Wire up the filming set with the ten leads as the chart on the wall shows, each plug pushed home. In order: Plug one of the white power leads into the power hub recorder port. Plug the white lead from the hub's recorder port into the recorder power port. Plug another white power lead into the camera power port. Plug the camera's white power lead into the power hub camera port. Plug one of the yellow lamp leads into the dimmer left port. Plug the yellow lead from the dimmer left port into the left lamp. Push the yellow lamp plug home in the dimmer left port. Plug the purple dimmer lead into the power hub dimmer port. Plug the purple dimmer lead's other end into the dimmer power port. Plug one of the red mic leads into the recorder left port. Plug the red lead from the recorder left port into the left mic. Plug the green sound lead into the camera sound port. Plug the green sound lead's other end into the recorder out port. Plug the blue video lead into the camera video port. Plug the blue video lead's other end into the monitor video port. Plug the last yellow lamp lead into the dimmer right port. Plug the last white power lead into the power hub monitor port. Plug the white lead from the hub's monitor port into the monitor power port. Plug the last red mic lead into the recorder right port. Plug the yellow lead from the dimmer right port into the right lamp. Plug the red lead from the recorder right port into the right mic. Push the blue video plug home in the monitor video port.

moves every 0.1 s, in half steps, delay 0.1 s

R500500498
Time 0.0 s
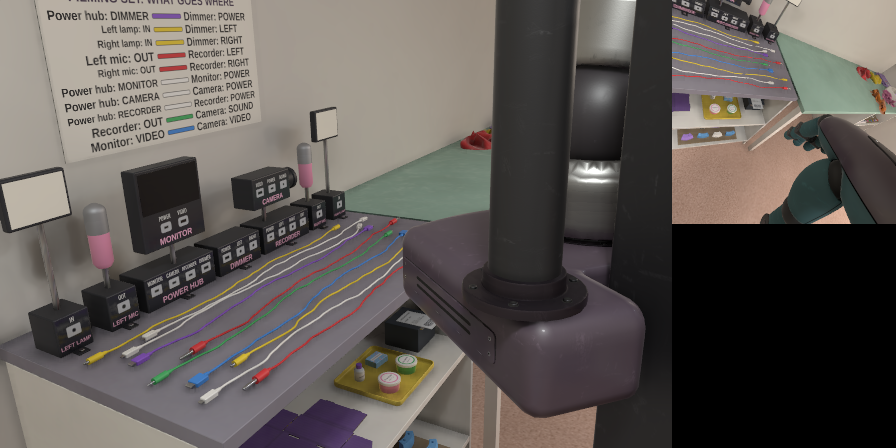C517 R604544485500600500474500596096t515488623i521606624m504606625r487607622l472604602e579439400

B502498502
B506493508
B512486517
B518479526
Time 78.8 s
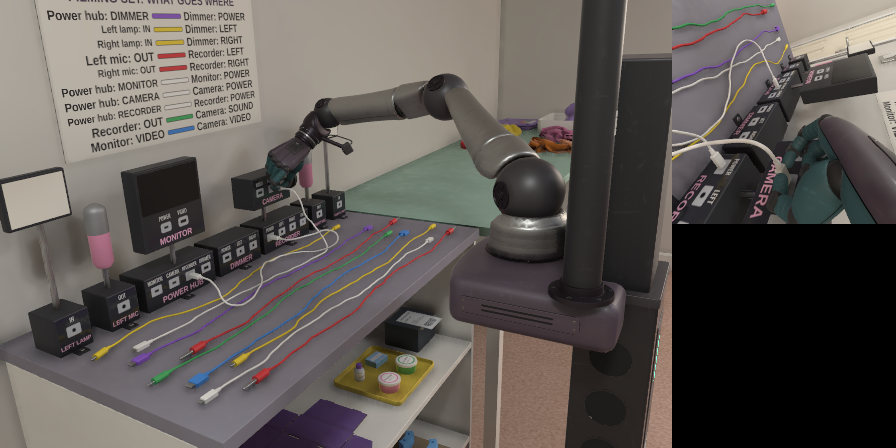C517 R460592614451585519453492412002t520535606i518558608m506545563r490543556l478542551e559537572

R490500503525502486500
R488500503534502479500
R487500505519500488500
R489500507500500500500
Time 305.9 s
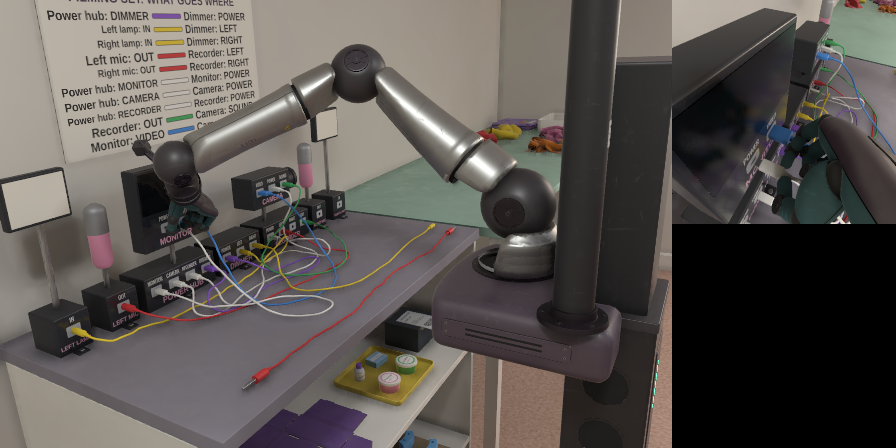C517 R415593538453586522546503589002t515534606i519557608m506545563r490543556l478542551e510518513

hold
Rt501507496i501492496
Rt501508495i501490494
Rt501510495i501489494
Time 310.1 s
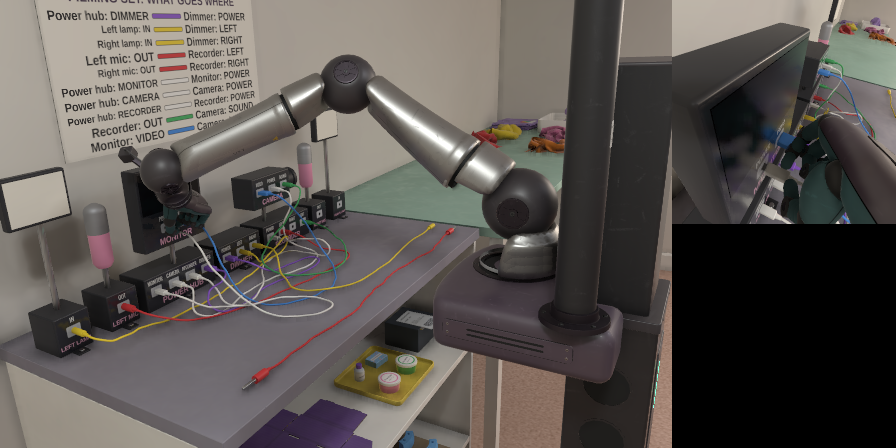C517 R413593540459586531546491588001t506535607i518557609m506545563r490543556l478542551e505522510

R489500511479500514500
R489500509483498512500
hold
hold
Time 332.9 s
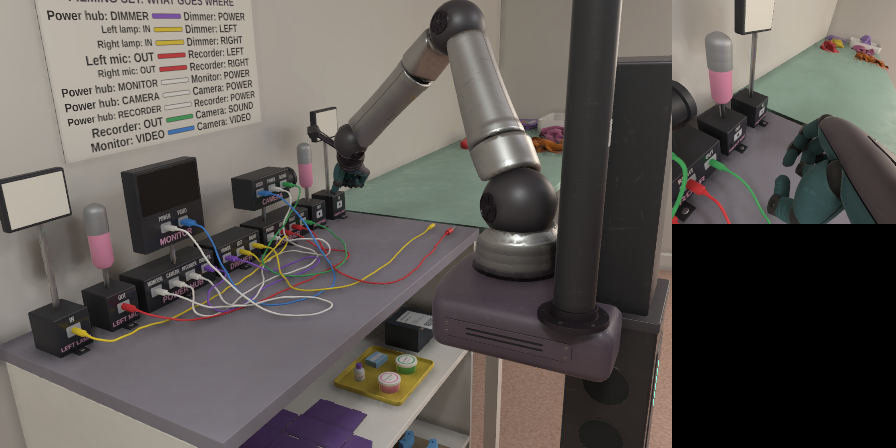C517 R503594618468588535539478590005t518532606i518561607m506543574r490540566l479539559e559498525

R615494535514470457500i500502500
R607508540510470457500t500499500
R599516542508468459500
R591520541506466458500
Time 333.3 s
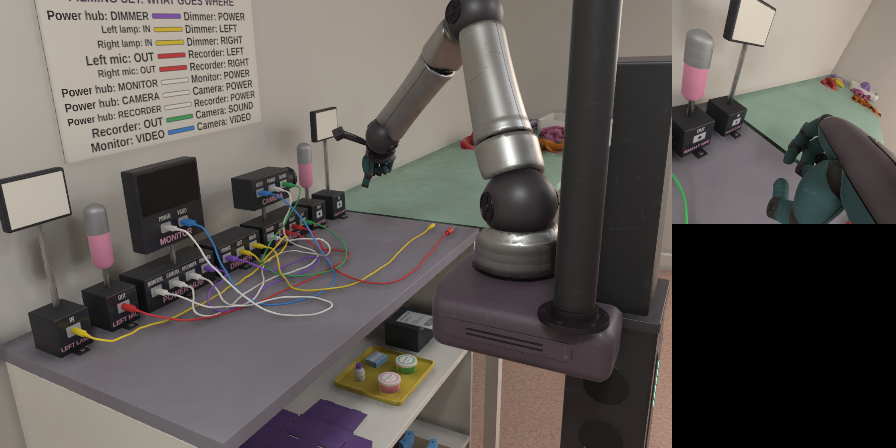C517 R521592624484591538517465592009t517530607i518564608m506544574r490540566l479539560e564496524

R585520540506466458500
R579520538504464458500
R575520535502464460500
R573520535502464460500
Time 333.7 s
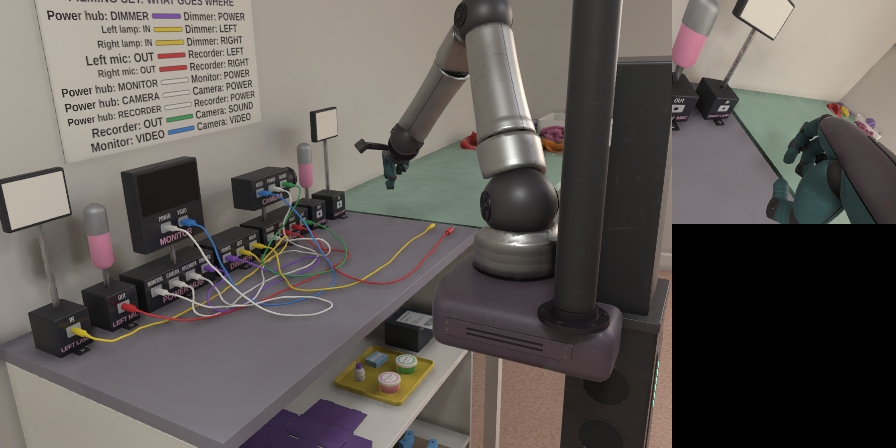C517 R535596630497592538492462592009t518530607i518564608m506544574r490540566l479539560e569498527

R569518533502464460500
R567520533502464460500
R563522530500462462500
R560528528500462462500
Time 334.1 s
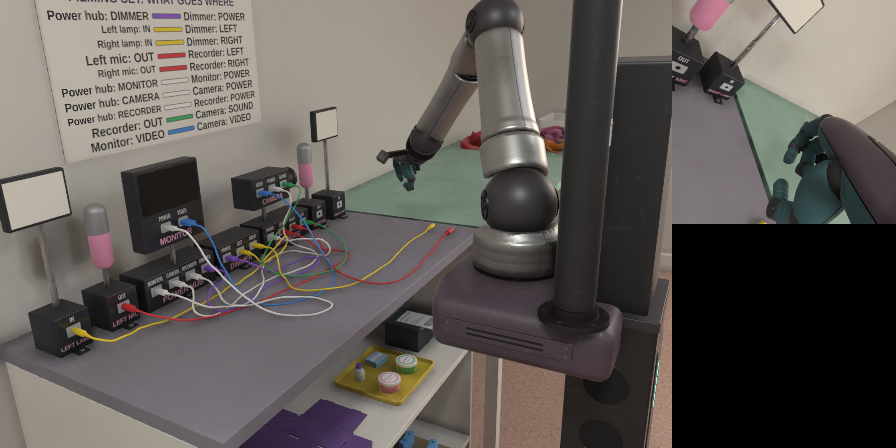C517 R546599635510592539466466588009t518530607i518564608m506544574r490540566l479539560e576501531

R556532525498462462500
R550536525499462464500
R546542522499460464500
R540548520497460464500
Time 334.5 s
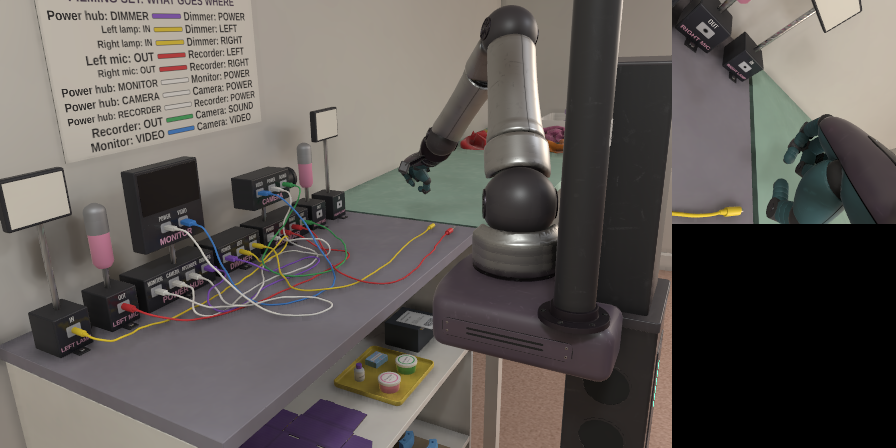C517 R555604640520589541443477579009t518530607i518564608m506544574r490540566l479539560e584507535

R535550515497460464500
R529556513497460464500
R523570510499462468500
R519584508498468474500
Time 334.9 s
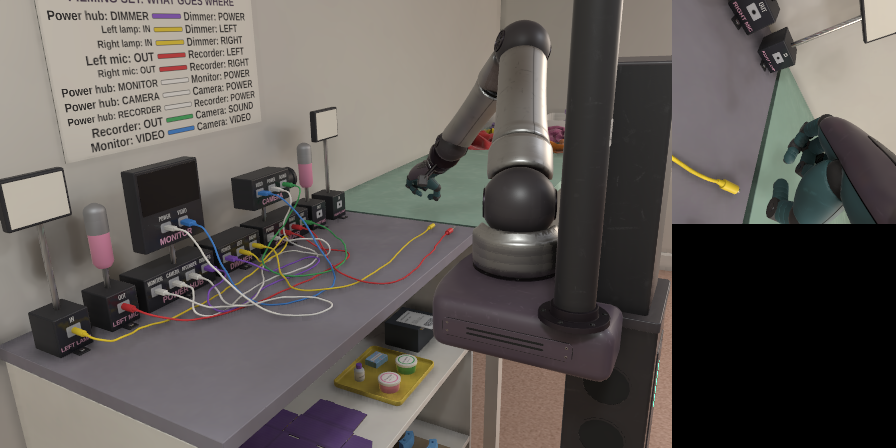C517 R561612643528585545424492564009t517530607i518564608m506544574r490540566l479539560e591514540

R514586505500478482500
R508578501
R504552498
hold
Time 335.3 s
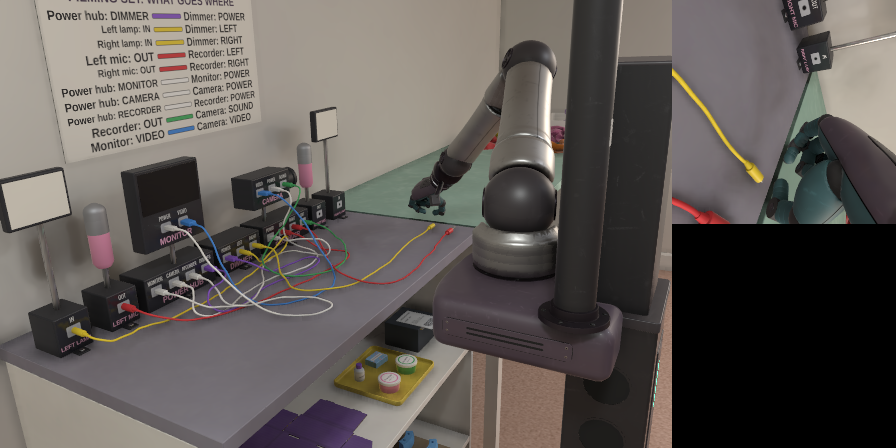C517 R563625644531582548416500555009t518530607i518564608m506544574r490540566l479539560e595523545

R500510498
hold
hold
R500498498
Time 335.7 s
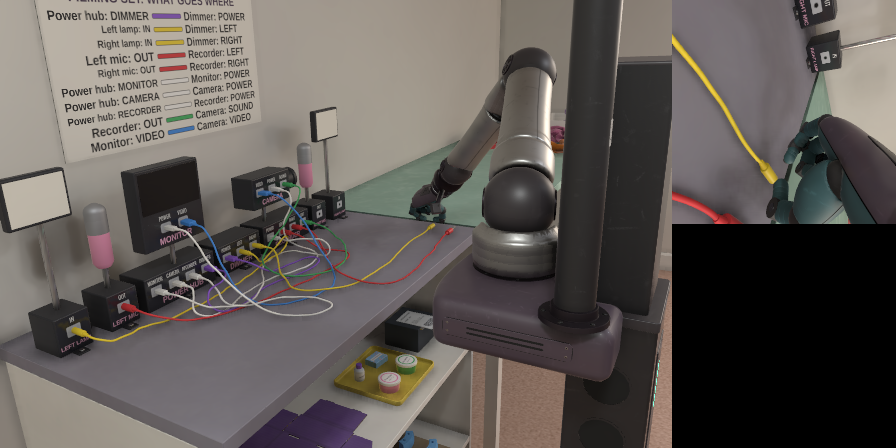C517 R563628644531582548416500555009t518530607i518564608m506544574r490540566l479539560e595524546

hold
R500498496
R499498494 B500499500
R497498492 B500497500
R497498492 B500496500
R495498489 B500495500
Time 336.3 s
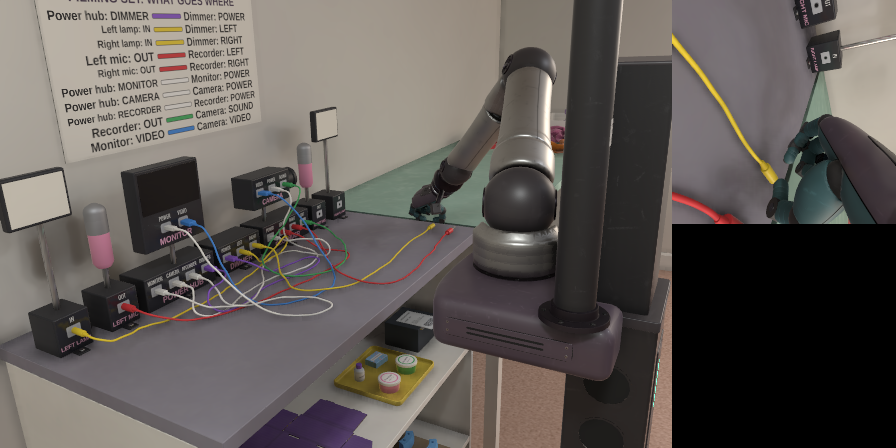C517 R563628644531582548416500555009t518530607i518564608m506544574r490540566l479539560e595523546

R493498487 B500494500
R492498483 B500493500
R490498483 B500492500
R488498479 B500492500
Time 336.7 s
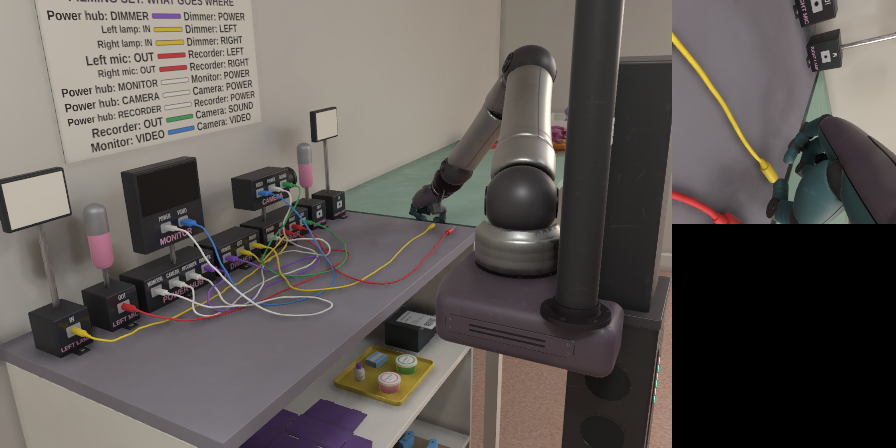C517 R563628644531582548416500555009t518530607i518564608m506544574r490540566l479539560e596522548

R486496477 B500491500
R486496475 B500490500
R484498474 B500488500
R485498472 B500487500
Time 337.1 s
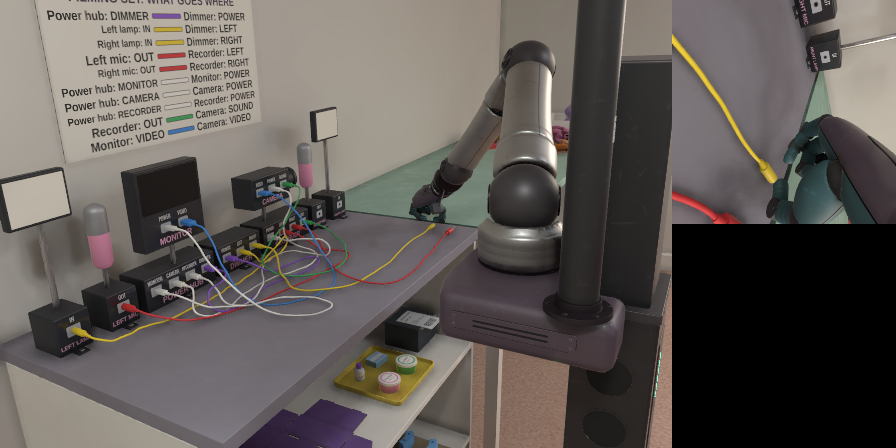C517 R563628644531582548416500555009t518530607i518564608m506544574r490540566l479539560e596520551

R483498470e491488493 B500487500
R481498468 B500487500
R481498466 B500486500
R479498464 B501485500
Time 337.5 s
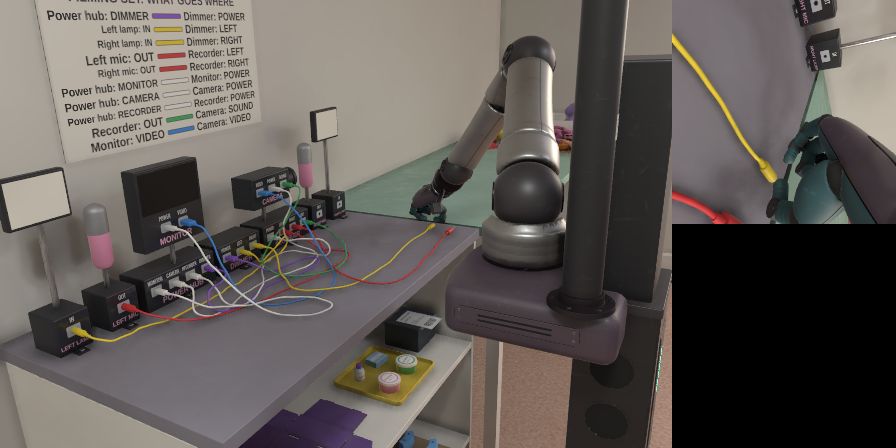C517 R563628645531582548416500555009t518530607i518564608m506544574r490540566l479539560e598518554

R479498464 B501484500
R477498464 B500484500
R478498462 B500483500
R478498460 B500483500
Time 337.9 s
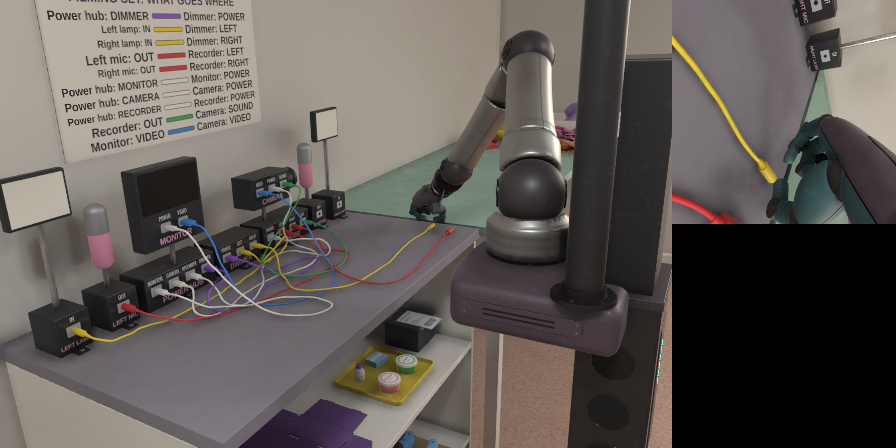C517 R563628645531582548416500555009t518530607i518564608m506544574r490540566l479539560e598515558

R478498460 B500482500
R476500458 B500482500
R476498458 B500482500
R476498458 B500482500
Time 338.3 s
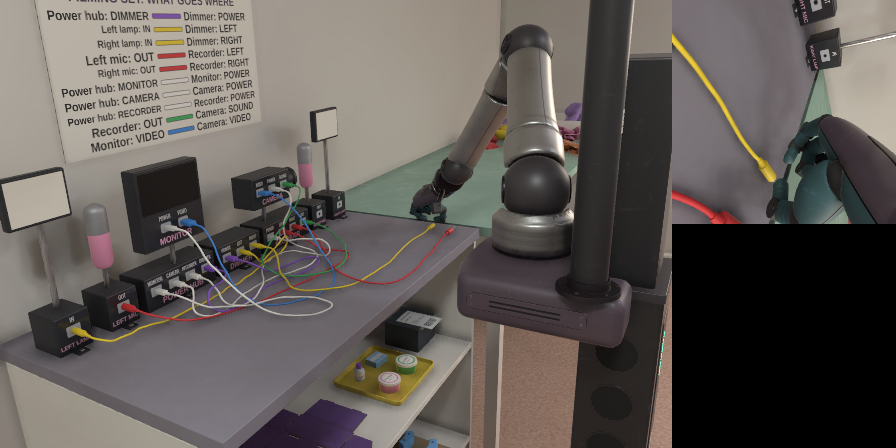C517 R564628645531582548416500555009t517530607i518564608m506544574r490540566l479539560e599512563

R474498457 B500482500
R474498457 B500482500
R476498458 B500482500
R474500457 B500481500
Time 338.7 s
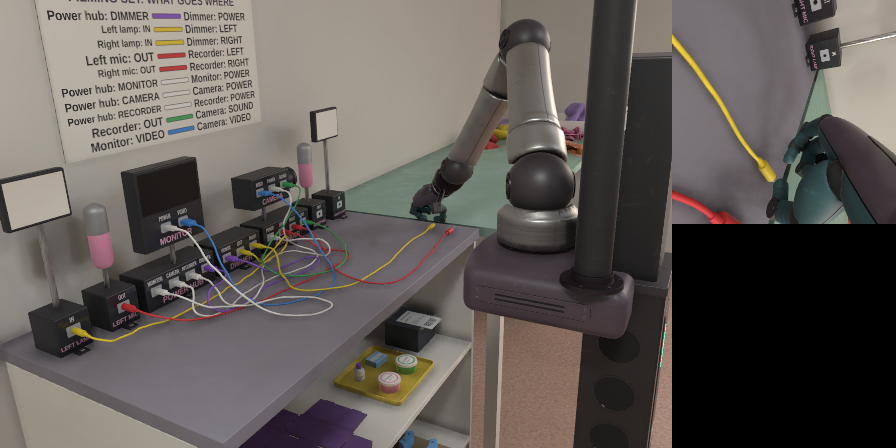C517 R564628645531582548416500555009t518530607i518564608m506544574r490540566l479539560e599509567

R476498458 B500481500
R476498460 B500482500
R476498458 B500483500
R476498460 B501483500
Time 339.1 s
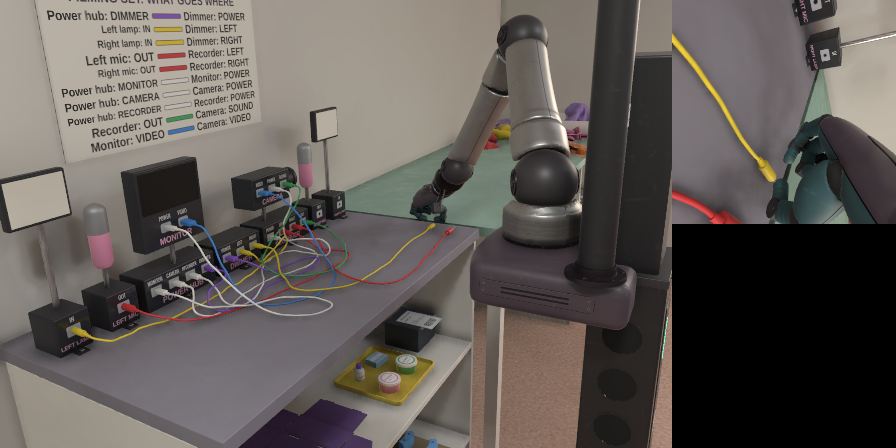C517 R564628645531582548416500555009t518530607i518564608m506544574r490540566l479539560e599507572

R476498460 B501483500
R478500462e485490491 B500483500
R478500462 B500483500
R480498462 B500484500
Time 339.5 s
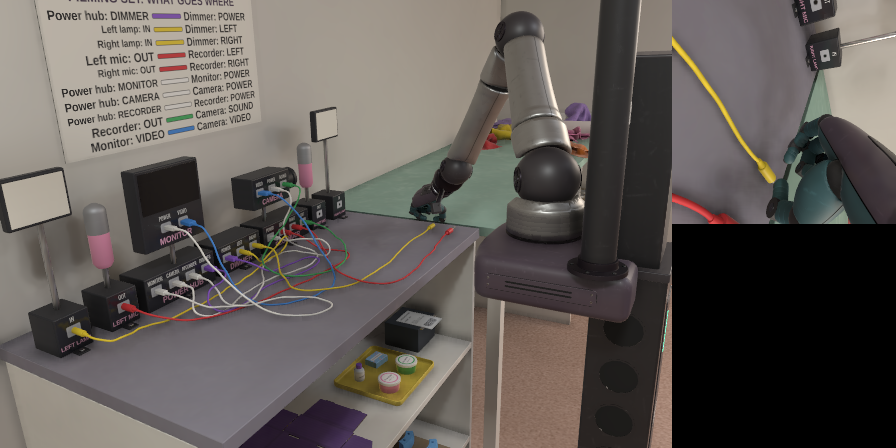C517 R564628645531582548416500555009t518530607i518564608m506544574r490540566l479539560e600506576

R479498464 B500485500
R481498466 B500486500
R483498466 B500487500
R483498470 B500487500
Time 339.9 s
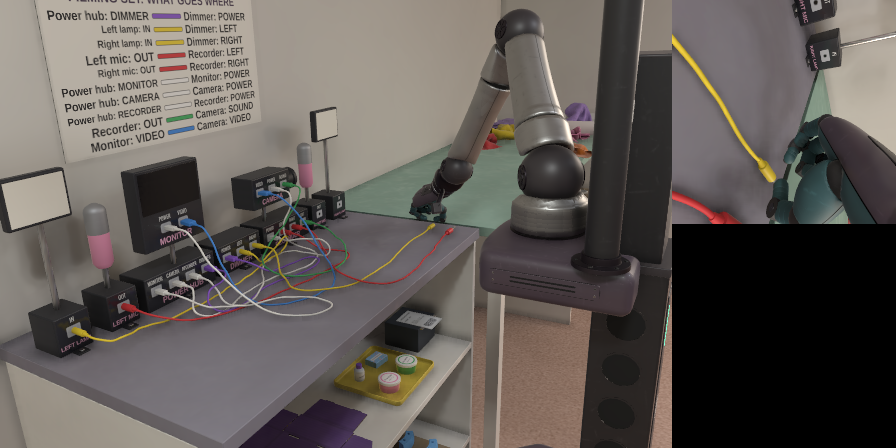C517 R564628645531582548416500555009t517530607i518564608m506544574r490540566l479539560e600504580

R483500470 B500488500
R485498472 B500488500
R486498475 B500490500
R488498475 B500490500
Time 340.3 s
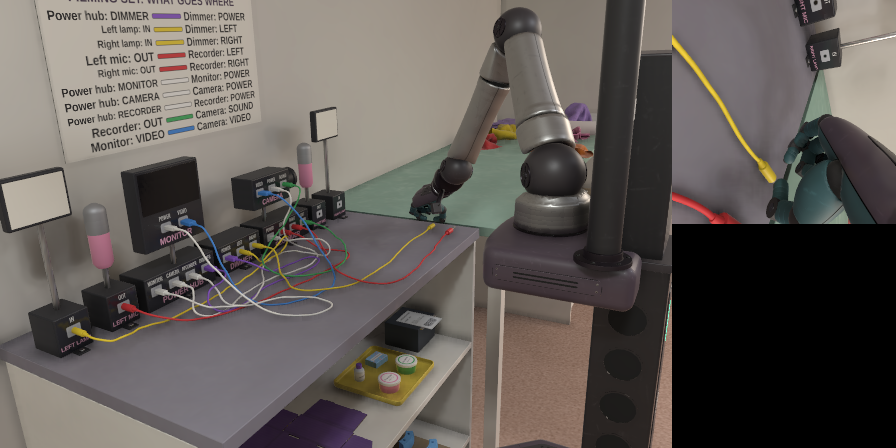C517 R563628645531582548416500555009t518530607i518564608m506544574r490540566l479539560e600503583

R488498479 B500492500
R490500481 B500492500
R492500483 B500493500
R494500483 B500494500
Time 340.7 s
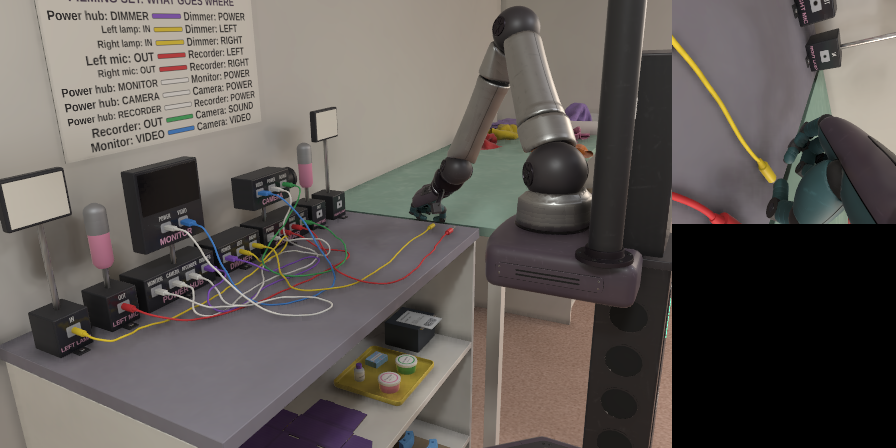C517 R563628645531582548416500555009t518530607i518564608m506544574r490540566l479539560e600503585

R495498487 B500496500
R495498489 B500497500
B500498500
R499498494
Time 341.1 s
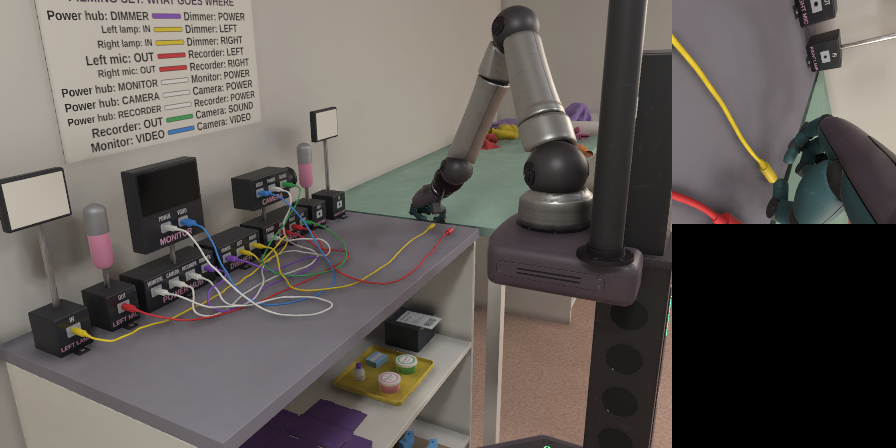C517 R563628644531582548416500555009t518530607i518564608m506544574r490540566l479539560e600502585

hold
hold
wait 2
R500512498
R500524498
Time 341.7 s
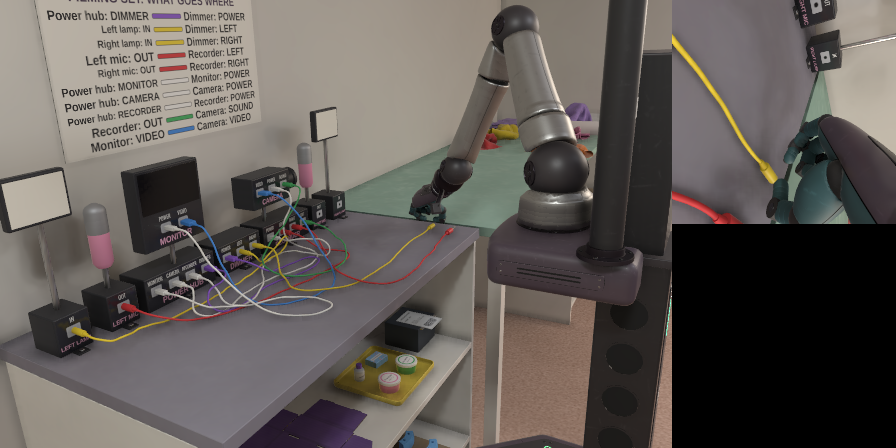C517 R563628644531582548416500555009t518530607i518564608m506544574r490540566l479539560e599502585

R500532498
R500532498t500505500i500495500
R500524498
R500516498i500495500
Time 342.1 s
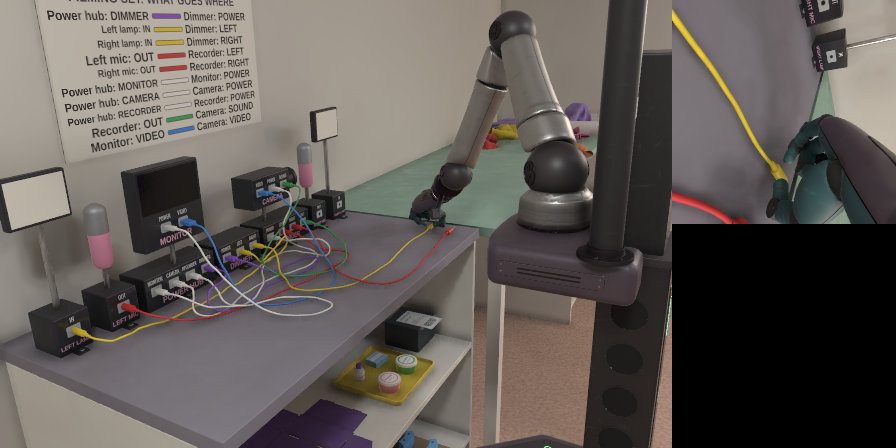C517 R563632644531582548416500555006t518532607i518562608m506543574r490540566l479539560e599506590

R500508498t500502500i501495500
Ri501495500
Rt500498499i500499499
Rt501504497i501495497m500500498r500500498l500500498
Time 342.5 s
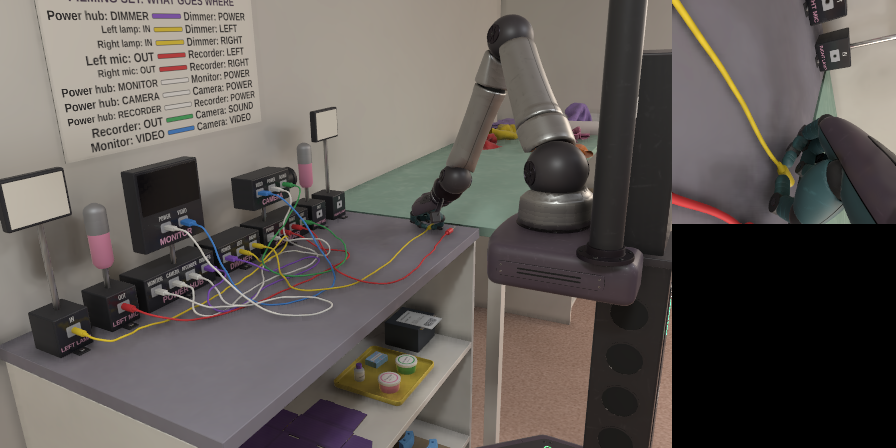C517 R563633644531582548416500555001t517534607i519558608m506543574r490540566l479539560e598507590

Rt502509495i502492495m500500497r500500497
Rt502511495i502490495m500500497r500500497l501500497
R502500496t501511495i501489495m500500497r500500497
R502484496i501489495m500500497r500500497l501501497
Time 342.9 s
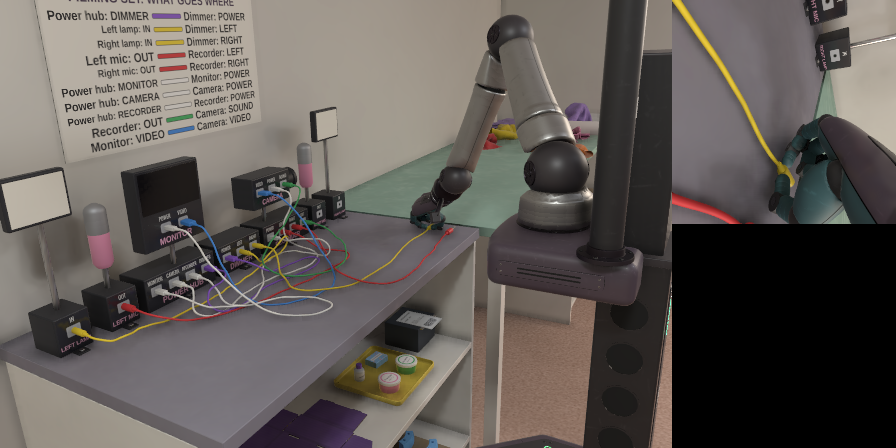C517 R563633644531582548416500555001t518535606i519558607m506544571r490540563l479539557e599507590

R502464498m500500497r500500497
R498436502502488496500t501510495i502490495m500500497r500500497l500500498
R494416503503476494500t501506497i501494497m500500497r500500497l500500498
R487412507503462490500t501505497i501495497m500500497l500500498
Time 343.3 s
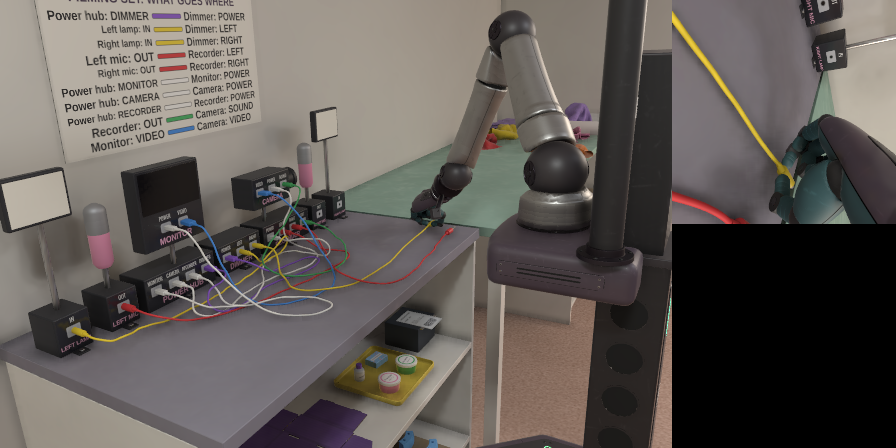C517 R563628644531582549415500553001t517535606i518557608m506544567r490540560l479540554e600501584

R481418510501456488500m500500497r500501498l500501498
R472428515501452488500l500501498
R464436523501450488500t500507497i501493497m500501498r500501499
R457446528501450488500t501508496i502492496r499501499l500501499
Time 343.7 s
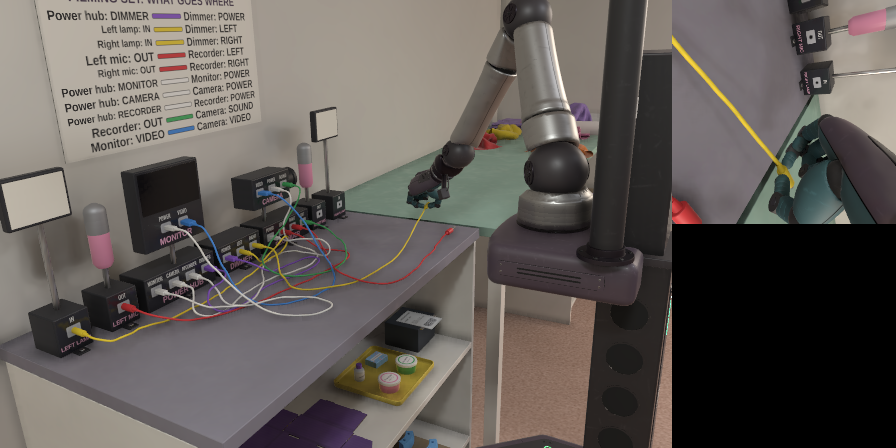C517 R559615646523580556405505532001t518534606i518557608m507544564r490541557l479541552e606496577

R451454533503450488500t501509495i502491495m500501499
R444466535503450488500t501511494i502490494r499501499
R440476538503450488500t501512494i501489493r500502499
R438484540503450488500
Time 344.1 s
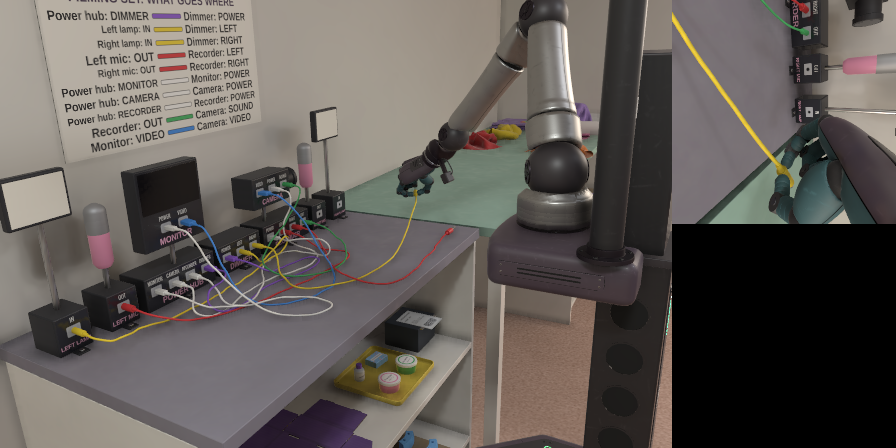C517 R550609651513578562401512505002t518534606i519557608m506545563r490542556l478542551e615499580

R438490540503450488500
R438494540503448488500e538572570
R438498540501448488500
R436502540501448488500
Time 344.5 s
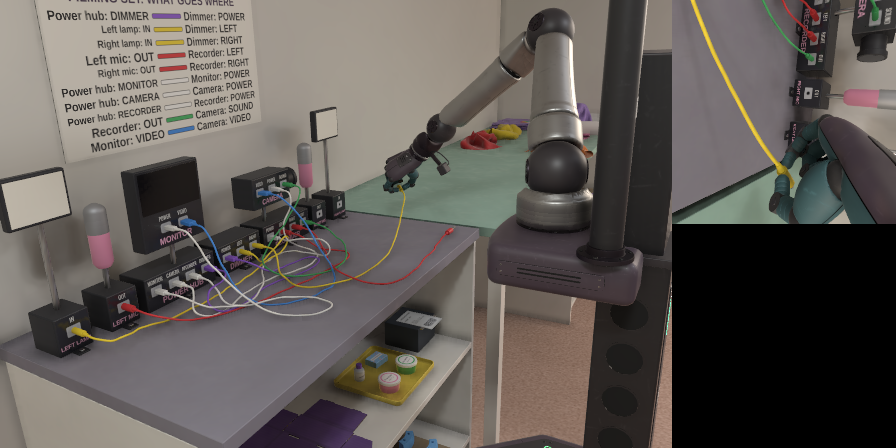C517 R540607658501576565404519479002t518534606i518557608m507545563r490543556l478542551e621509591

R436506540501450490500
R436512538503450490500
R438518536503450490500
R438524536503450488500
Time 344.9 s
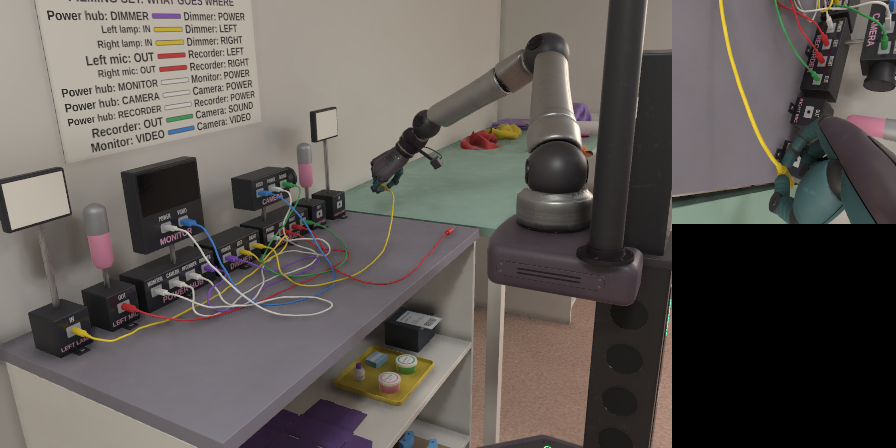C517 R530609665488576563415525454002t518534606i519557608m507545563r490543556l478542551e621522601

R442530535503450488500
R445536533503450488500
R447544531503450488500
R442552535503456490500t501508496i501492495
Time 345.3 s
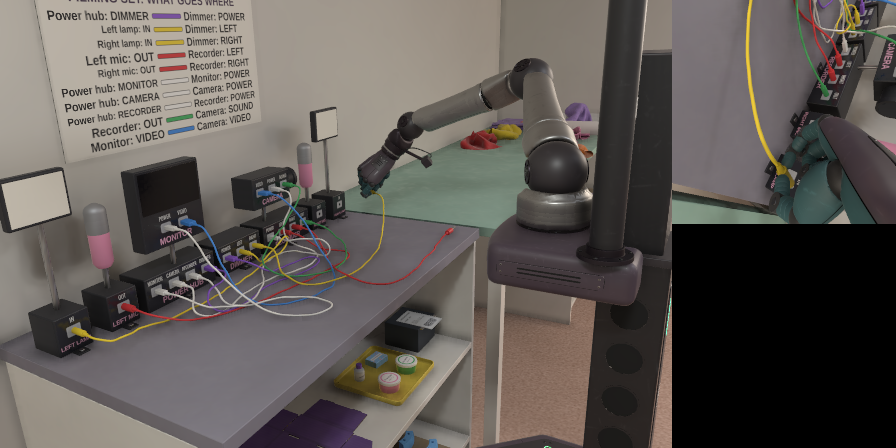C517 R520614670476577560432530433002t518534606i519557608m507545563r490543556l478542551e614536610

R436558536503462490500t501505498i501495497
R438552534
R447538529
R466522519500496498500
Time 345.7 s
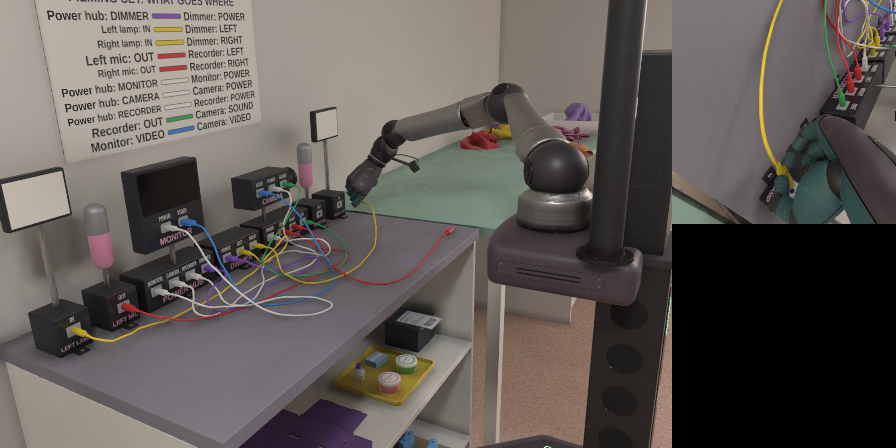C517 R510622676469578555448534422002t518534606i519557608m507545563r490543556l478542551e601549614

hold
hold
hold
hold
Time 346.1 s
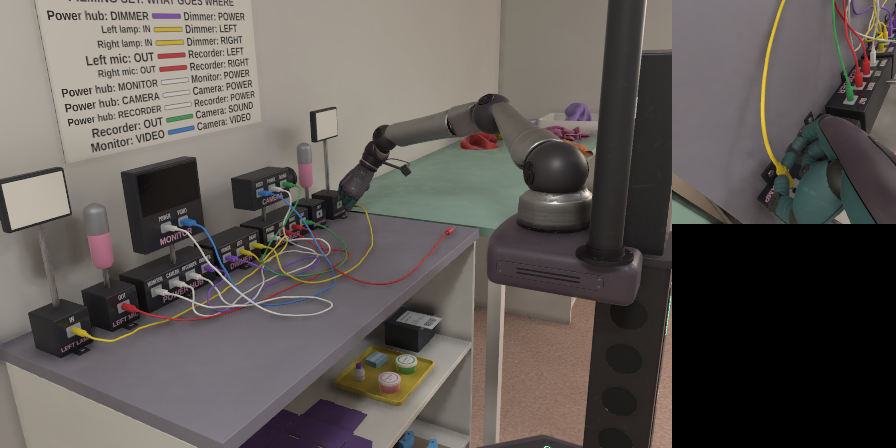C517 R507624678469578554449534421002t518534606i519557608m507545563r490543556l478542551e597552615

hold
R494498501505496494500
R488498503507492489500
R484498504
R484498502
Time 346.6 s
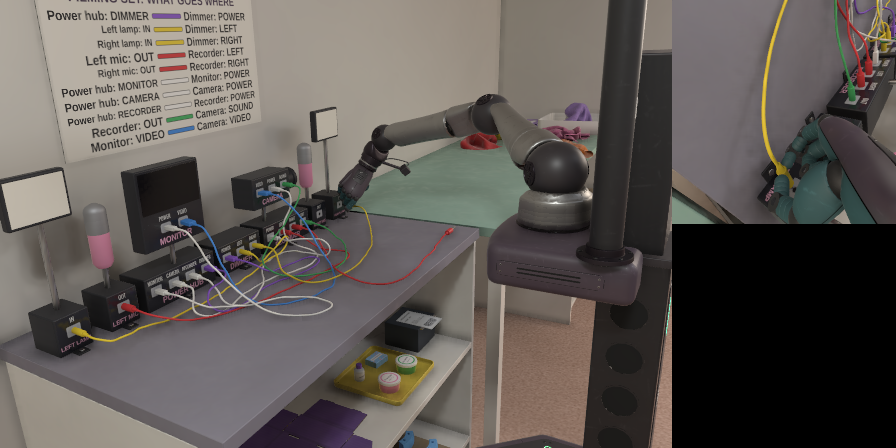C517 R506624679470578555452537421002t518534606i519557608m507545563r490543556l478542551e594552614

R489498505
R491498505500500498500
hold
R496498500
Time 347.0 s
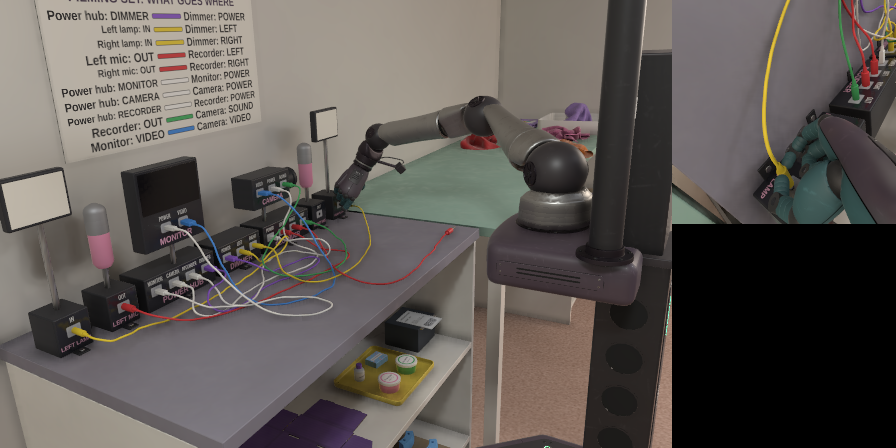C517 R504624680471578555453539421002t518534606i519557608m507545563r490543556l478542551e590553614

Rt500506497
Rt500507496i501494496
Rt500508496i502492496
Rt500509495i502491495
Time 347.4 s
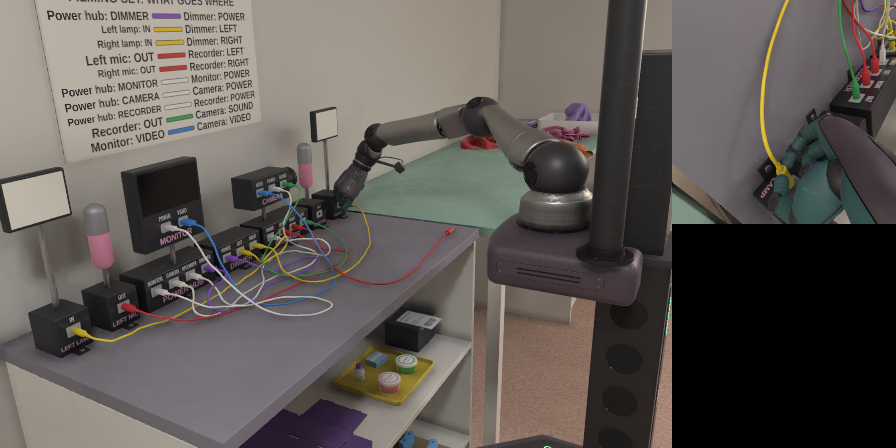C517 R504624680471578555453539421002t518534606i519557607m507545563r490543556l478542551e590553614

Rt500513493i502488492
R498498498t501520488i503482487m500500501
R496498500t502524484i503479483
R492498499502498502500t502525483i503478482
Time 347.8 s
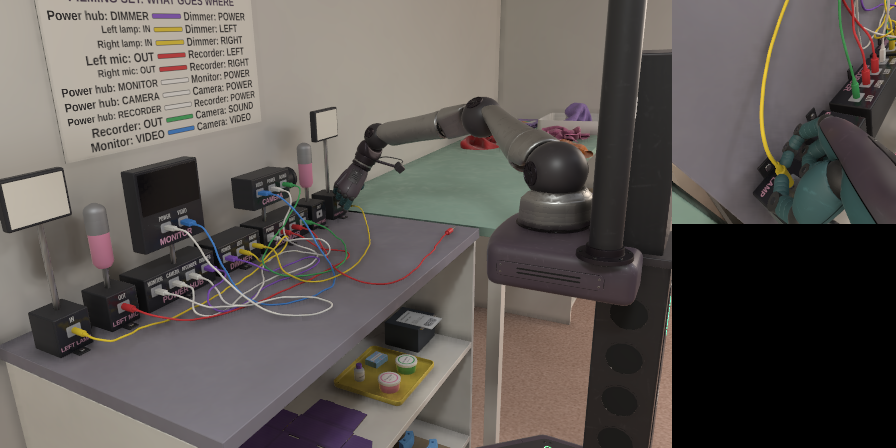C517 R504624680471578555453539421001t518534606i520556608m506545563r490543556l478542551e590553614

R490496503504498504500t503527482i505476482m500500499
R487496505505498507500t503527481
R485496507505496507500
R485496509505496507500
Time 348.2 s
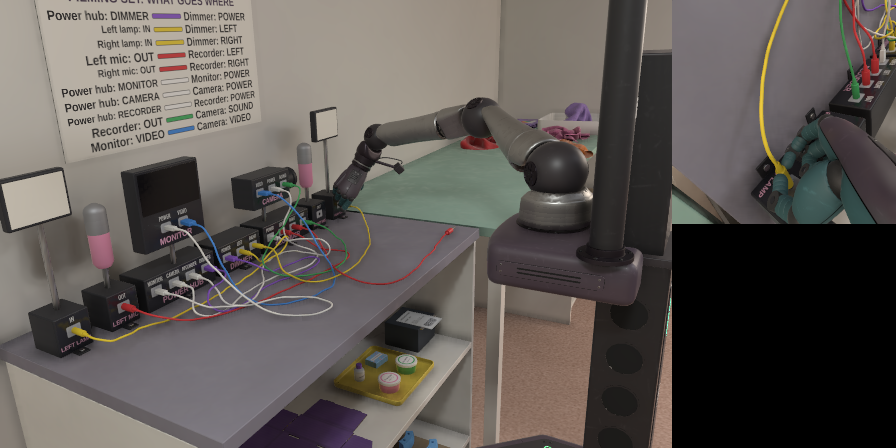C517 R503624680469577556453539421001t521535607i519556607m507545563r490543556l478542551e590553614

R483494508505496509500
R483494510
R481494512
hold
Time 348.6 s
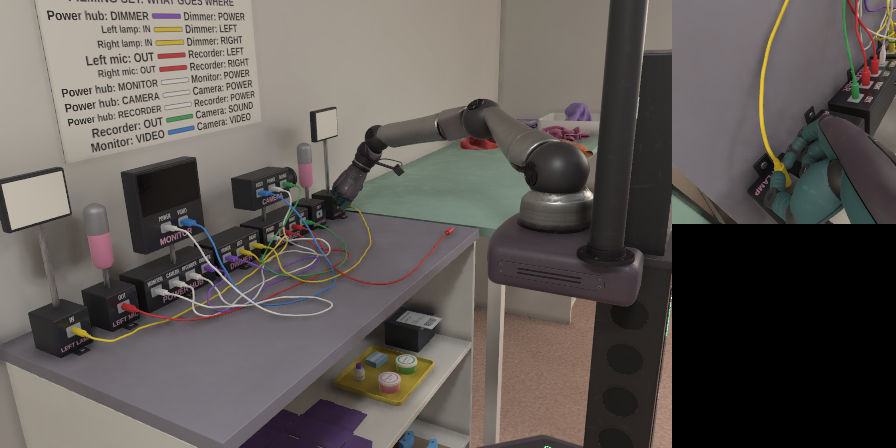C517 R502624681466575557454539420000t524536607i519557607m507545563r490543556l478542551e590555614

hold
hold
hold
R496496504t497519487i505481487
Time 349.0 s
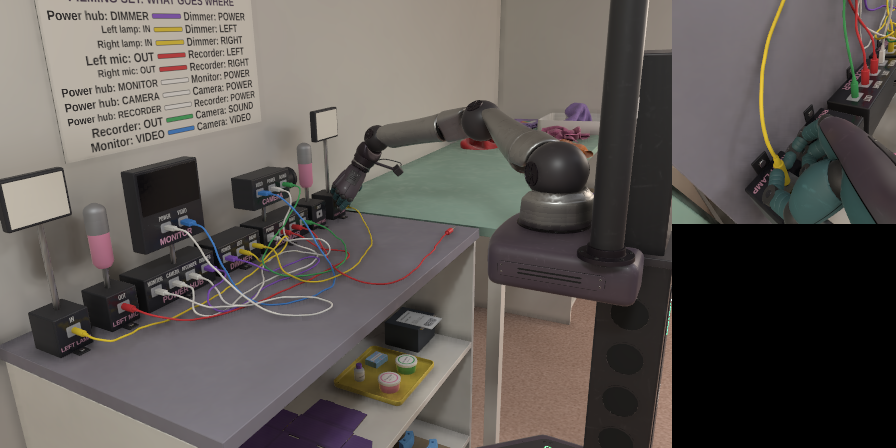C517 R501624681465575557454539420000t526537606i519557608m507545563r490543556l478542551e590555614

R500498498t498507496i501493496
R504498496t500499500i500501500
R507500495t500497500i500503500
R511500493t500494502i499505500
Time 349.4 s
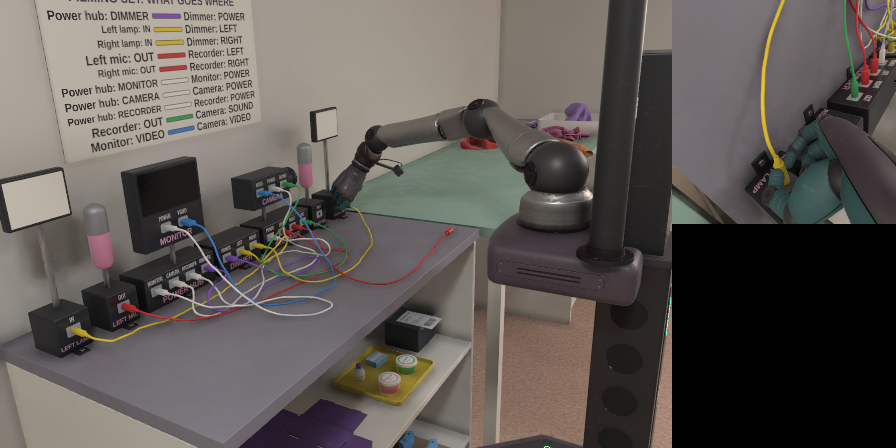C517 R501624681465574557454540421001t526535606i518558607m507545563r490543556l478542551e591554614

R517502492t496494502i499506500m500499505r500498503l501498502
R525500492t494495501i499503500m500499506r500499503l501497503
R529500491t493499499i500501500m500500506r500498506l500499504
R523500492t495501499m500500506r500499504l500499503
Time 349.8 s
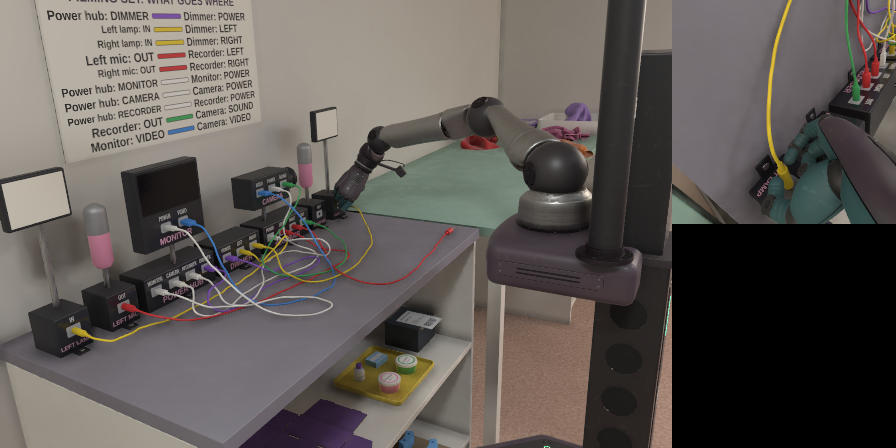C517 R504625680465574557454539421009t520529607i518563608m507544568r490542560l479539554e595553615

Rm500500505
Rt499501500m500500502r500500502l500500502
Rm500500502r500500502l501500502
Rt500501500r500500502
Rr500500502l500500502
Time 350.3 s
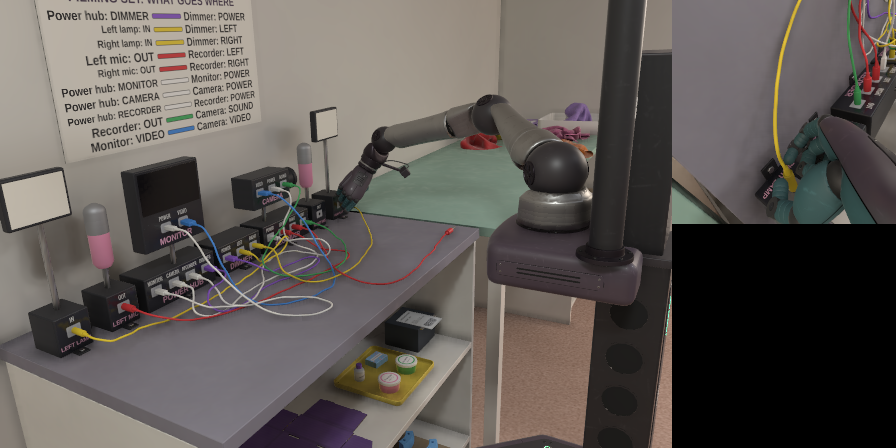C517 R506625679465574557454539421007t518531607i518563608m507544574r490541564l479539558e597552615

Rr500500502l500500502
R499498494
Rt500505500i501495500r500499501
R499498492
Ri500495500
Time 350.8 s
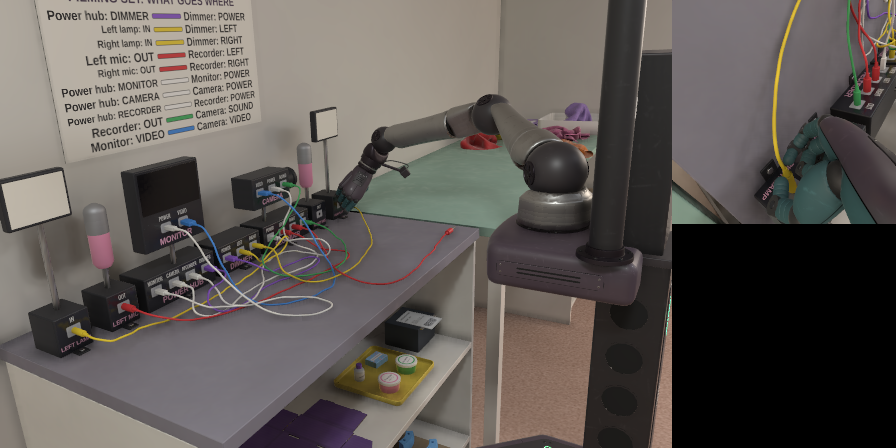C517 R506625679465574557454539421002t518534607i519559608m507544574r490540566l479539559e597552614

R500498496i500495500
Ri500495500
Rt500501500i501495500
Ri500501500
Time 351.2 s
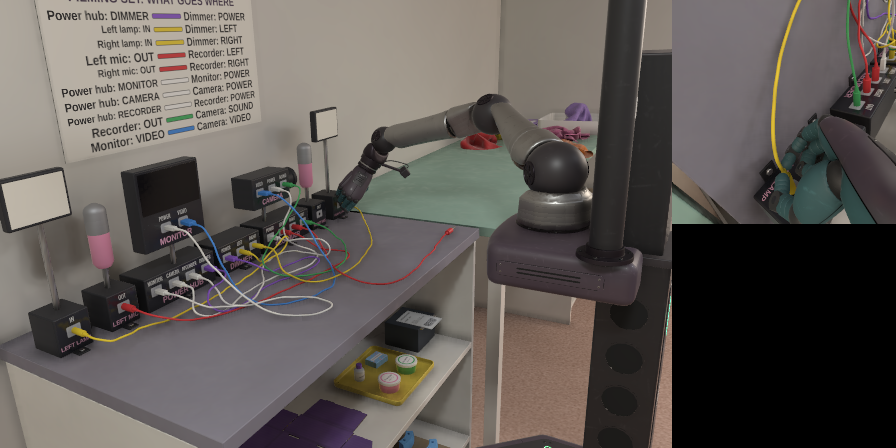C517 R506625679465574557454539421000t518536607i519554608m507544574r490540566l479539559e597551614

Rt500505497i501495497m500500499r500500499l500500499
Rt501511493i502489493m500500497r500500497l501500497
Rt501515491i503485491
Ri503485491m500500497r500500497l501501497
